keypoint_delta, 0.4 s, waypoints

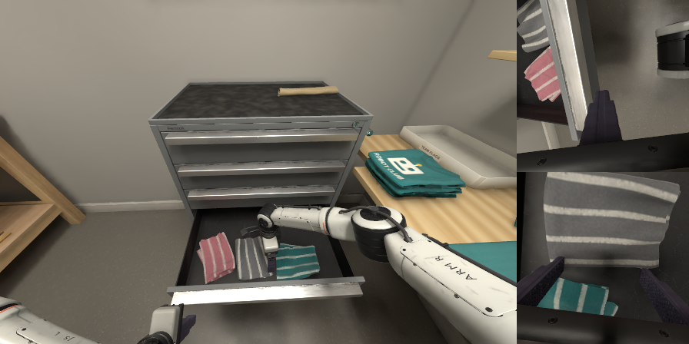R 38 722 336, 2 100 -1, -14 1 99, 122. L -188 619 101, 1 90 43, 5 42 -90, 0. Base. Head -3 40. Camera 1175, 0 64 77, 100 0 0

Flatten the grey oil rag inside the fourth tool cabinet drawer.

R502504495503498494501501503 L500510505501503497500499505 B500500500
